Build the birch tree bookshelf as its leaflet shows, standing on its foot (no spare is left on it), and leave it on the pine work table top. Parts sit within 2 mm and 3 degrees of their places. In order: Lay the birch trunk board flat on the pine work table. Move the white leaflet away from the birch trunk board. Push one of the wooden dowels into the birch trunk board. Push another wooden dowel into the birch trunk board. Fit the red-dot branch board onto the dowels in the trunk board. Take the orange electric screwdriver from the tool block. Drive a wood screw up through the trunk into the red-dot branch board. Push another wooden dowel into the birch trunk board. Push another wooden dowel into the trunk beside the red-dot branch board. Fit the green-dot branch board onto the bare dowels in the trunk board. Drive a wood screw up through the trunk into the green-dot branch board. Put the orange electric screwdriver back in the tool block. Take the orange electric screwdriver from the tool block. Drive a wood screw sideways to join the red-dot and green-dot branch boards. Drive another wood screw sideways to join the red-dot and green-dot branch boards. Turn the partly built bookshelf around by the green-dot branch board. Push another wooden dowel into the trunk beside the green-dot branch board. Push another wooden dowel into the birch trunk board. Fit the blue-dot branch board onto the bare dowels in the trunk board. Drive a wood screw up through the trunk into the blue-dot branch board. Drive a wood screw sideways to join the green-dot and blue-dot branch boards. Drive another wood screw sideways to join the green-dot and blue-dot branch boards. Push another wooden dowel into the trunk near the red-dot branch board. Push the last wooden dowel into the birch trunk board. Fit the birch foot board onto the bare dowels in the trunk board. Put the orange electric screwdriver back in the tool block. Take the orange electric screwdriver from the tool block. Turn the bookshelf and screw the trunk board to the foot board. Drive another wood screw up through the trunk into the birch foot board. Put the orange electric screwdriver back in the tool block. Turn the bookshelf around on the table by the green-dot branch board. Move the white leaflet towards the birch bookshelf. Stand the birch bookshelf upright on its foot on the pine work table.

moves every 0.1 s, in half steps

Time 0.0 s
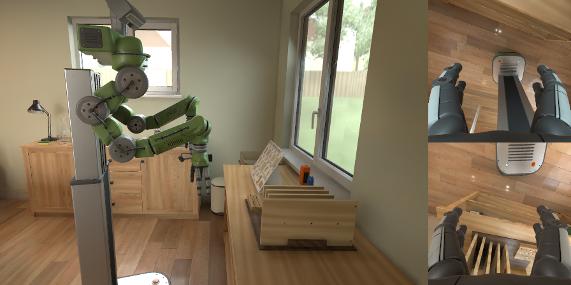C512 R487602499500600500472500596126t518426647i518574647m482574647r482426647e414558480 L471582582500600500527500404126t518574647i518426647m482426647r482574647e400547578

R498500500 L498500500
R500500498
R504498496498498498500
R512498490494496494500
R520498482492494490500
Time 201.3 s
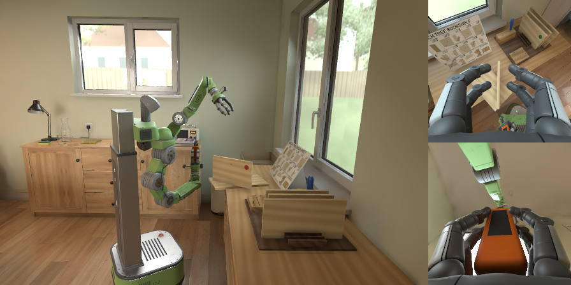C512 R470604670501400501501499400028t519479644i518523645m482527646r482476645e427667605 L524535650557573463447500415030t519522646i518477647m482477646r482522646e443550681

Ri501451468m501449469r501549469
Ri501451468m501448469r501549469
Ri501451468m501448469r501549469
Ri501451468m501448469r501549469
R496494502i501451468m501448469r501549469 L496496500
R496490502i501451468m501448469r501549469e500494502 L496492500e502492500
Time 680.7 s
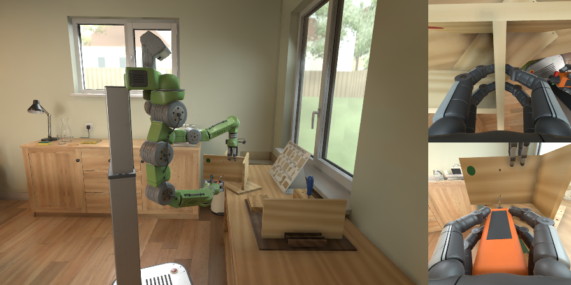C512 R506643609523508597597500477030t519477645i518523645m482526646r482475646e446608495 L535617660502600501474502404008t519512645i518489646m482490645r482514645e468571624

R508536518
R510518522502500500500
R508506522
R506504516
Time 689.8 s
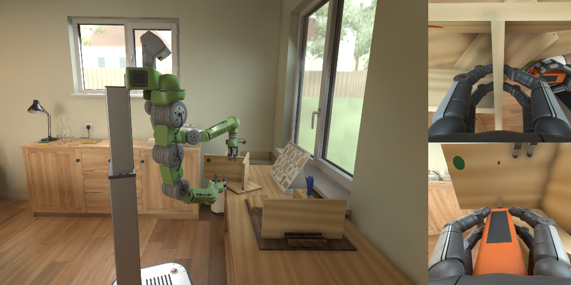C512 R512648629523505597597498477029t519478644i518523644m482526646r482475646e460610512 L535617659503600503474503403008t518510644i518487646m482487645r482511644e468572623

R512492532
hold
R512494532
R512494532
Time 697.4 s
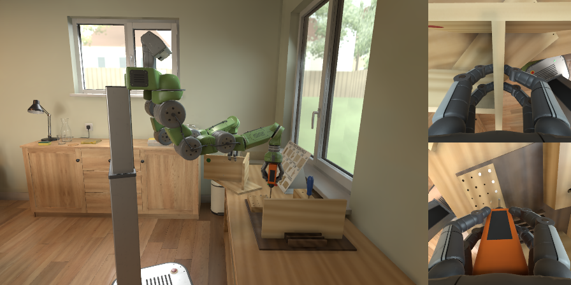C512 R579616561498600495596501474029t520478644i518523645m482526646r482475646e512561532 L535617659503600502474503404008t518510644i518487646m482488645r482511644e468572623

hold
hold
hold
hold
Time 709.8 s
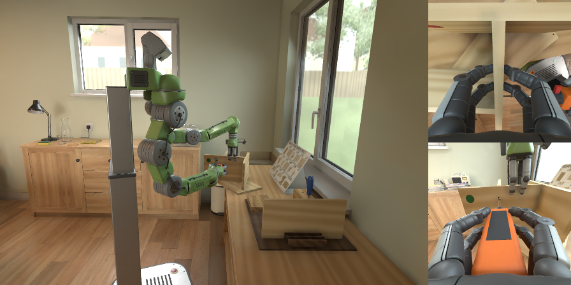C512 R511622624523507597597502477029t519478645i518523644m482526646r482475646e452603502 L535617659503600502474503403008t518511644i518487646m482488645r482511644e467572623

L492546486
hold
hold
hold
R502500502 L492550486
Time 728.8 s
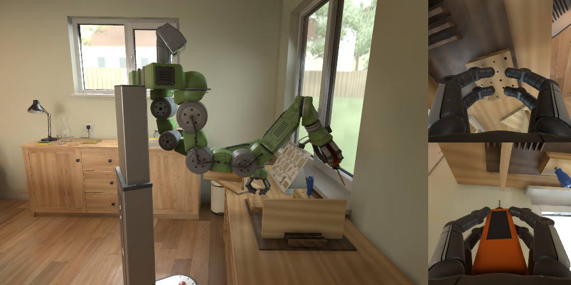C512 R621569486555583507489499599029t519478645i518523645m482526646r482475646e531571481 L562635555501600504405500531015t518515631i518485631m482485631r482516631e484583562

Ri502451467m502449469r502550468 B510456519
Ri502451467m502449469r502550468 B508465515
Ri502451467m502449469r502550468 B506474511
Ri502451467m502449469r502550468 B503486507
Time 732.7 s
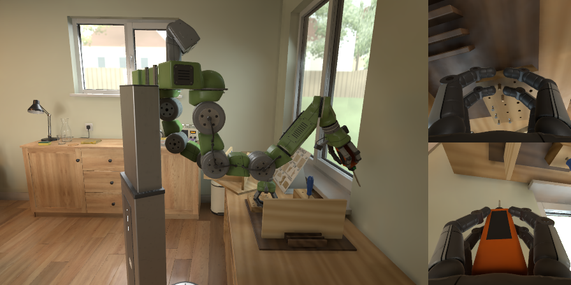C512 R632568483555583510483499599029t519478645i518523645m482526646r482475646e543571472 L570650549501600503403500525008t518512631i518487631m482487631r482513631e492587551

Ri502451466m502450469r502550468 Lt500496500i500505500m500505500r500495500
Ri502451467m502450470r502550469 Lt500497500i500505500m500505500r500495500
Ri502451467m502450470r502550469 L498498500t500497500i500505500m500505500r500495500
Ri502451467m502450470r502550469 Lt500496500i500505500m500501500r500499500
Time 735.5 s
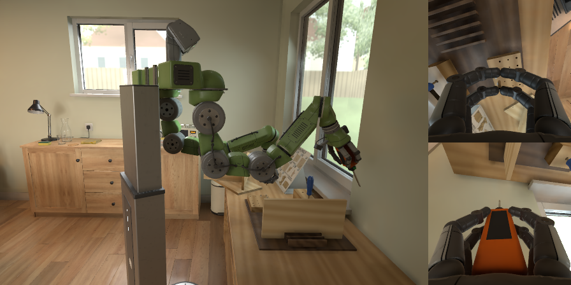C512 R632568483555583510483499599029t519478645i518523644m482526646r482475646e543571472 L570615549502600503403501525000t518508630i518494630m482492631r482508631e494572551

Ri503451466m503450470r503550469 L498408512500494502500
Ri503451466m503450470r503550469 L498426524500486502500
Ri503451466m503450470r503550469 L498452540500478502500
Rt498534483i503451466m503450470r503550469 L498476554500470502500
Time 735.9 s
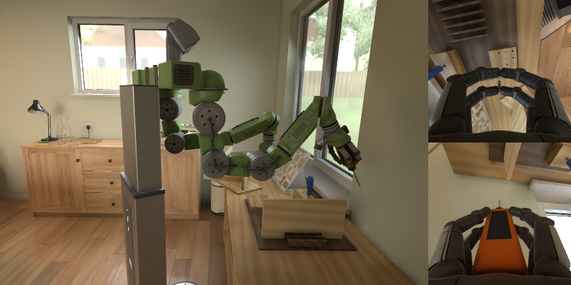C512 R632568483555583510483499599029t519478645i518523644m482526646r482475646e543571472 L570599553500600503401500516000t518508630i518494630m482492631r482508631e496561553

Ri503451466m503450470r503550469 L496492562502466504500
Ri503451466m503450470r503550469 L494498564502464502500
Ri503451466m503450470r503550469 L494498566502464502500
Ri503451466m503450470r503550469 L492498566502462502500
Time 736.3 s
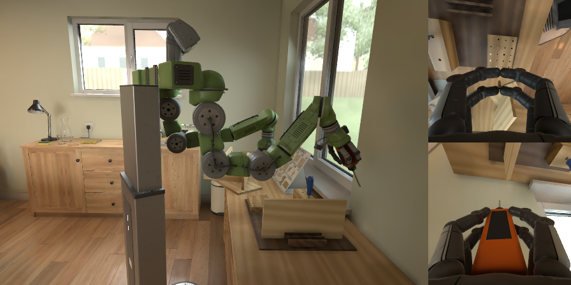C512 R633568483555583510483499599029t518477645i518523644m482526646r482475646e543571472 L569599567497600504401498490000t518508630i518494630m482492631r482508631e497557558

Ri503451466m503450470r503550469 L490498566502462502500
Ri503451466m503450470r503550469 L486500568504464500500
Ri503451466m503450470r503550469 L486498568504464500500
Ri503451466m503450470r503550469e502500500 L484498568504464502500e500482526
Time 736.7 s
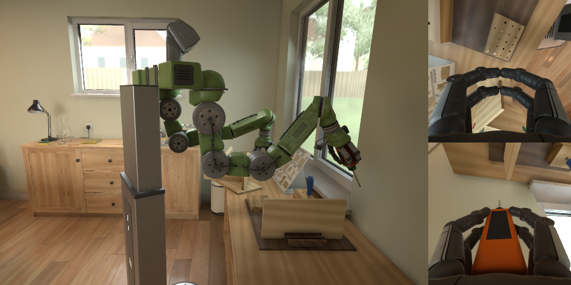C512 R633568483555583510483499599029t518477645i518523644m482526646r482475646e543571472 L568599579495600504406497467000t518508630i518494630m482492631r482508631e496555564

Ri503451466m503450470r503550469 L482498568504464502500
Ri503451466m503450470r503550469 L480500566504462500500
Ri503451466m503450470r503550469 L478500566504462500500
Ri503451466m503450470r503550469 L478496566504464500500
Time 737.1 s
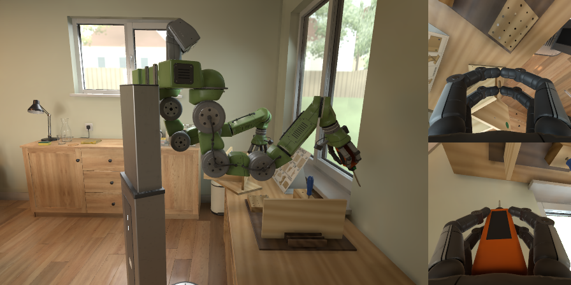C512 R633569483555583510483499599029t518477645i518523644m482526646r482475646e543571472 L564599593493600505419497442000t518508630i518494630m482492631r482508631e496552570

Ri503451466m503450470r503550469 L476498566504464502500
Ri503451466m503450470r503550469 L476502564506464502500e500502528
Ri503451466m503450470r503550469 L476514556506468500500e500516524
Ri503451466m503450470r503550469 L480534544504476500500
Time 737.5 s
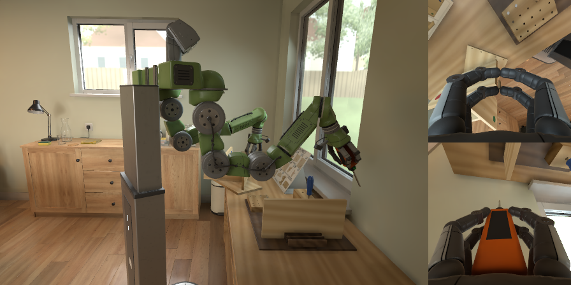C512 R632569483555583510483499599029t518477645i518523644m482526646r482475646e544571472 L560599607490599506436498423000t518508630i518494630m482492631r482508631e495552575

Ri503451466m503450470r503550469 L486558530502484500500
Ri503451466m503450470r503550469 L490582514502492500500
Ri503451466m503450470r503550469 L494598504
Ri503451466m503450470r503550469 L496606500
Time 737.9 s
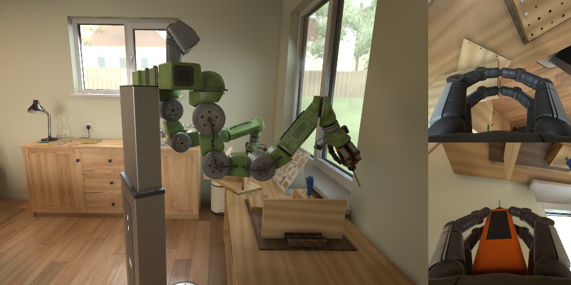C512 R632568483555583510483499599029t518477645i518523644m482526646r482475646e544571472 L558613612489599506445499416000t518508630i518494630m482492631r482508631e494562577

Ri503451466m503450470r503550469 L498608498
Ri503451465m503450470r503550469 L496608498
Ri503451465m503450470r503550469 L496602498
Ri503451465m503450470r503550469 L498596498
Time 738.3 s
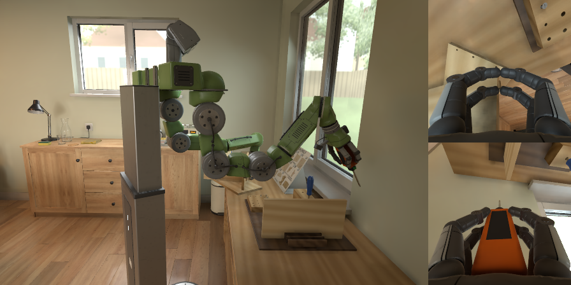C512 R632568483555583510483499599029t518477645i518523644m482526646r482475646e544571472 L557638612489599506445499416000t518508630i518494630m482492631r482508631e494572576

Ri503451466m503450470r503550469 L498578498
Ri503451466m503450470r503550469 L498554498
Ri503451466m503450470r503550469 L498528498
Ri502451465m503450470r503550469 L498510498
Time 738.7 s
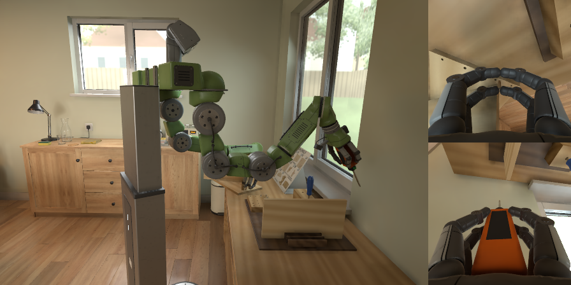C512 R633568483555583510483499599029t518477645i518523644m482526646r482475646e544571472 L557651612489599506445499417000t518508630i518494630m482492631r482508631e495576577

Ri502451465m503450470r503550469
Ri502451465m503450470r503550469
Ri502451466m503450470r503550469
Ri502451465m503450470r503550469 L498498502
Ri502451465m503450470r503550469 L498500506
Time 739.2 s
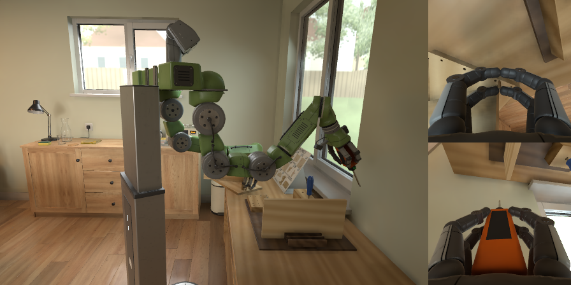C512 R632568483555583510483499599029t518477645i518523644m482526646r482475646e544571472 L558651612489599506445500417000t518508630i518494630m482492631r482508631e494577577

Ri502451465m503450470r503550469 L500500508
Ri502451465m503450470r503550469 L500502510500500498500
Ri502451465m503450470r503550469 L500502508
Ri502451465m503450470r503550469 L496504504
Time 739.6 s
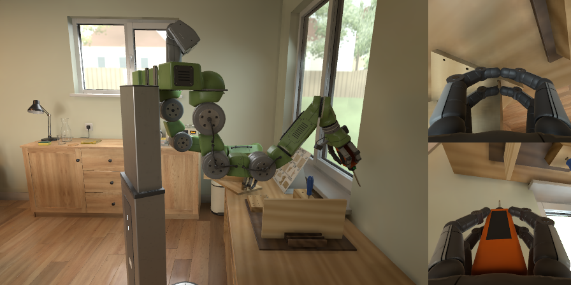C512 R632568483555583510483499599029t518477645i518523644m482526646r482475646e544571472 L558652614490599506445500417000t518508630i518494630m482492631r482508631e495576578

Ri502451465m503450470r503550469 L496504502
Ri502451465m503450470r503550469 L496506500
Ri502451465m503450470r503550469
Ri502451465m503450470r503550469 L496504500
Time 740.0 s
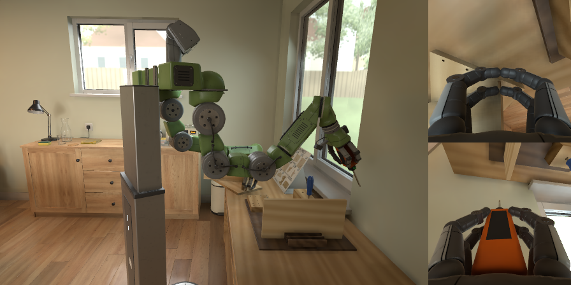C512 R632568483555583510483499599029t518477645i518523644m482526646r482475646e544571472 L558653614490599506445500417000t518508630i518494630m482492631r482508631e495577578

Ri502451465m503450470r503550469 L494504502
Ri502451465m503450470r503550469 L494502504
Ri502451465m503450470r503550469
Ri502451465m503450470r503550469 L494500502
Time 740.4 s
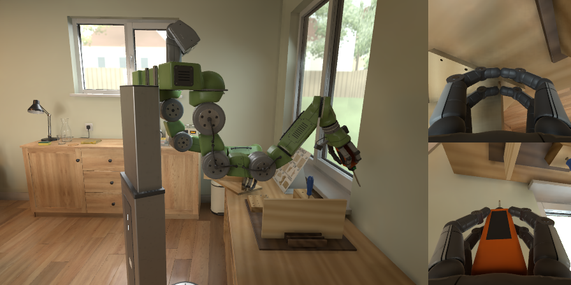C512 R633568483555583510483499599029t518477645i518523644m482526646r482475646e544571472 L558654615490599506445500417000t518508630i518494630m482492631r482508631e495577578

Ri502451465m503450470r503550469 L494500502
Ri502451465m503450470r503550469 L494500502
Ri502451465m503450470r503550469 L494500502
Ri502451465m503450470r503550469
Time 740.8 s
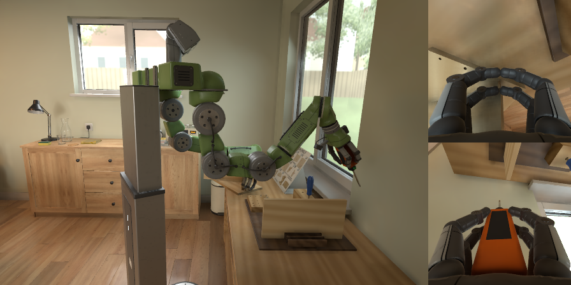C512 R632568483555583510483499599029t518477645i518523644m482526646r482475646e544571472 L557654615490599506445500417000t518508630i518494630m482492631r482508631e494577578

Ri502451465m503450470r503550469
Ri502451465m503450470r503550469 Lm500504498r500497498
Ri502451465m503450470r503550469
Ri502451465m503450470r502550469
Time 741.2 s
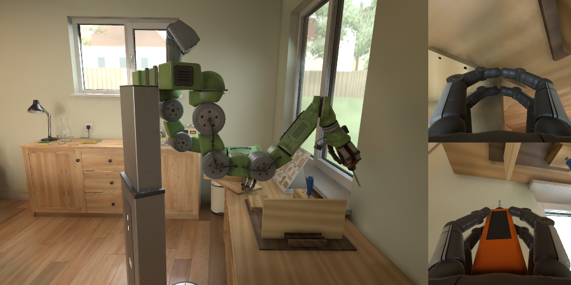C512 R632568483555583510483499599029t518477645i518523644m482526646r482475646e544571472 L557654615490599506445500417000t518508630i518494630m482491631r482508631e494577578

Ri502451465m503450470r502550469
Ri502451465m503450470r502550469
Ri502451465m503450470r502550469 L498496498
Ri502451465m503450470r502550469
Ri502451465m503450470r502550469 L498494498
Ri502451465m503450470r502550469 L498492496
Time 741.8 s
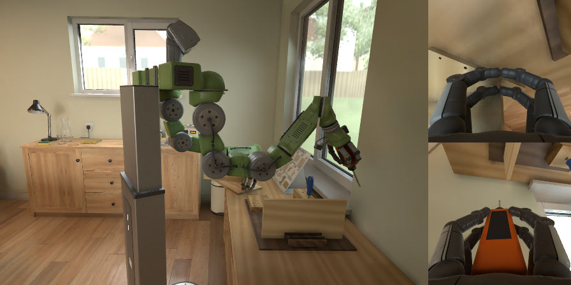C512 R632568483555583510483499599029t518477645i518523644m482526646r482475646e544571472 L557654615490599506445500417000t518508630i518494630m482491631r482507630e494577578

Ri502451465m502450470r502550469 L498490494
Ri502451465m502450470r502550469 L496492492
Ri502451465m502450470r502550469 L496494492
Ri502451465m502450470r502550469 L496496492m500503499
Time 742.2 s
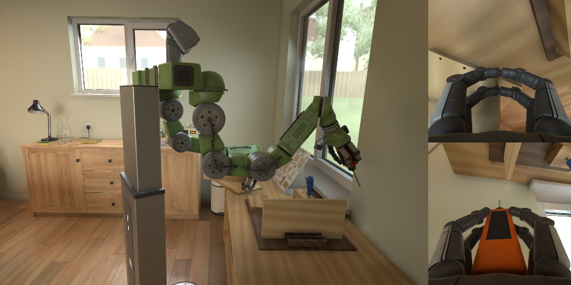C512 R632568483555583510483499599029t518477645i518523644m482526646r482475646e544571472 L557652613490599506445500417000t518508630i518494630m482493630r482506629e494577577

Ri502451465m502450470r502550469 L498496494
Ri502451465m502450470r502550469
Ri502451465m502450471r502550469 L498498498i500502499
Ri502451465m502450471r502550469 Lr500498499
Ri502451465m502450471r502550469
Ri502451465m502450470r502550469
Ri502451465m502450470r502550469
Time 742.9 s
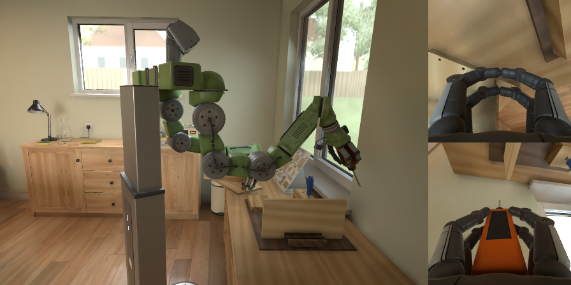C512 R632568483555583510483499599029t518477645i518523644m482526646r482475646e544571472 L557652613490599506445500417000t518508630i518494630m482493630r482506629e493577576

Rt499535482i502451465m502450471r502550469 L496498504
Ri502451465m502450471r502550469 L496496506
Ri502451465m502450471r502550469 L496496508
Ri502451465m502450471r502550469 L494496510
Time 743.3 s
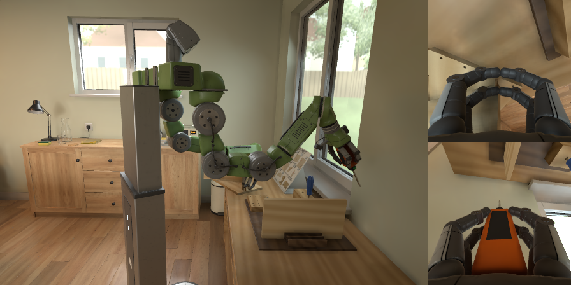C512 R632568483555583510483499599029t518478645i518523644m482526646r482475646e544571472 L557652614490599506445500417000t518508630i518494630m482493630r482506629e493577577

Ri502451465m502450471r502550469 L494498510
Ri502451465m502450471r502550469 L494500508
Ri502451465m502450471r502550469 L496504506
Ri502451465m502450471r502550469 L496508504
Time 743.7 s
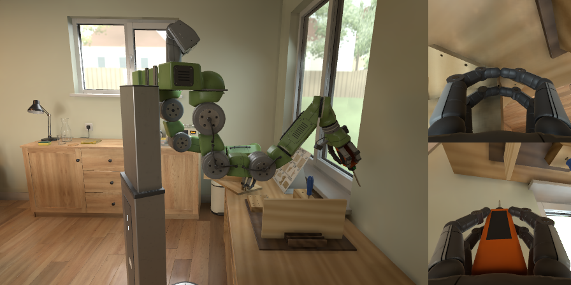C512 R632568483555583510483499599029t518478645i518523644m482526646r482475646e544571472 L556653615490599506445500417000t518508630i518494630m482493630r482506629e493577578

Ri502451465m502450471r502550469 L498510502
Ri502451465m502450471r502550469 L498510500
Ri502451465m502450471r502550469 L496512498m500502499
Ri502451465m502450471r502550469 L496514498r500498500
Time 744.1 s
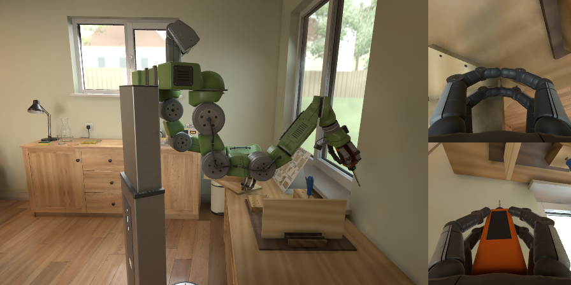C512 R632568483555583510483499599029t518478645i518523644m482526646r482475646e544571472 L556654616490599507445500417000t518508630i518494630m482494629r482506628e494577578

Ri502451465m502450471r502550469 L496516498
Ri502451465m502450471r502550469 L496518498
Ri502451465m502450471r502550469 L496518498
Ri502451465m502450471r502550469 Lt500499500m500501501
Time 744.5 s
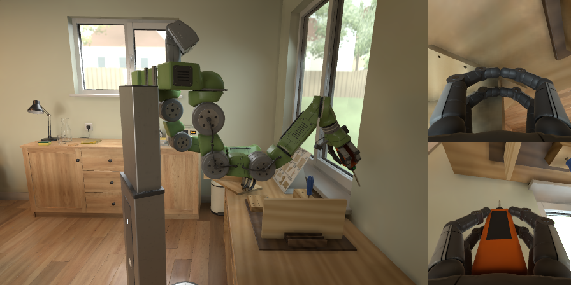C512 R632568483555583510483499599029t518478645i518523644m482526646r482475646e544571472 L556655616490599507445501417000t518508630i518494630m482494628r482507628e494578578

Ri502451465m502450471r502550469 L496516498r500498501
Ri502451465m502450471r502550469
Ri502451465m502450471r502550469
Ri502451465m502450471r502550469 Lr500498501
Ri502451465m502450471r502550469 L496512496
Ri502451465m502450471r502550469 L496502496
Ri502451465m502450471r502550469 L498486494
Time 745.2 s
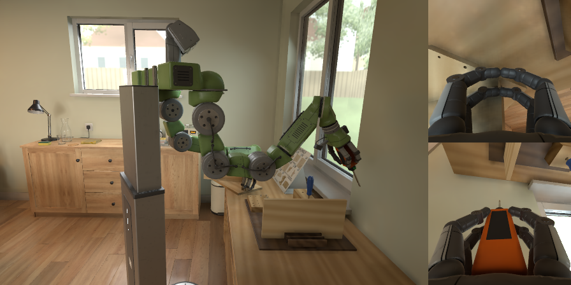C512 R633569483555583510483499599029t518478645i518523644m482526646r482475646e544571472 L556654616490599507445500417000t518507630i518494630m482494629r482507628e494578578

Ri502451465m502450471r502550469 L500468492500502500500r500499501
Ri502451465m502450471r502550469 L502452490500504500500
Ri502451465m502450471r502550469 L502452478498512500500t500501500i500499500m500499500r500501500
Ri502451465m502450471r502550469 L504460466498520498500t500504500i500495501m500494500r500506501
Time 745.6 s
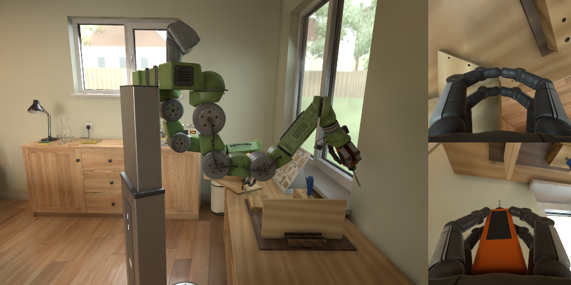C512 R632568483555583510483499599029t518478645i518523644m482526646r482475646e544571472 L558646612491599507439500420000t518508630i518493630m482493630r482507629e493575576

Ri502451465m502450471r502550469 L506470452498528500500t500507501i500491501m500491501r500509501
Ri502451465m502450471r502550469 L510478442496534500500t500507500
Ri502451465m502450471r502550469 L514482436496536500500
Ri502451465m502450471r502550469 L514484434496536500500t500502500
